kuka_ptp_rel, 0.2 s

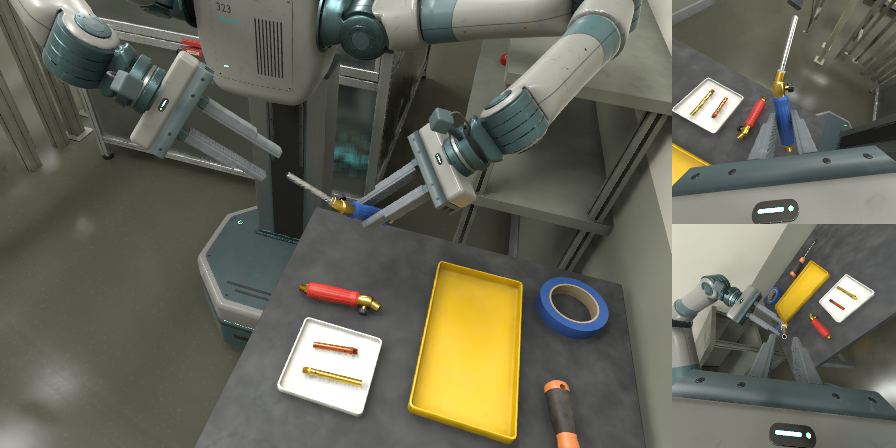R joints 128 6 -126 88 16 40 161, 549 215 256, -21 79 -57, 51 -41 -75, 30. L joints -9 108 3 115 144 -53 137, 483 362 143, 17 -66 -73, -80 -52 29, 26. Torso joints 619. Camera 1050 453 680, -69 -17 -70, -30 95 5

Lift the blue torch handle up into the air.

R: PTP_REL {A1 0.04, A2 -0.40, A3 -0.18, A4 -0.15, A5 0.39, A6 -0.03, A7 0.78}
L: GRIP(16.4)
